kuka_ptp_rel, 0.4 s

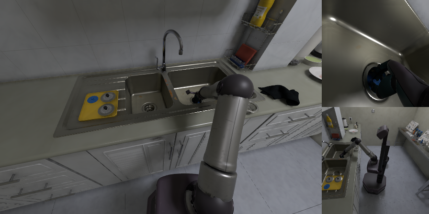R joints 14 51 6 82 -17 11 13, 698 -101 646, 1 -1 -100, 99 -16 1, 12, tips 15 36 122, 24 66 125, 6 60 123, -10 40 64, -21 39 59. Torso joints 451. Base. Head 2 48. Camera 21 156 1335, 67 2 -75, 4 -100 0

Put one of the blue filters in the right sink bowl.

PTP_REL {A1 1.53, A2 -4.71, A3 2.27, A4 -0.20, A5 0.78, A6 5.31, A7 -1.20}
GRIP(54.3)
SET_thumb({thumb_x -0.1, thumb_y -4.6, thumb_z -0.7})
SET_middle({middle_x -0.1, middle_y 3.6, middle_z 0.7})
SET_ring({ring_x 0.0, ring_y 0.0, ring_z 1.0})
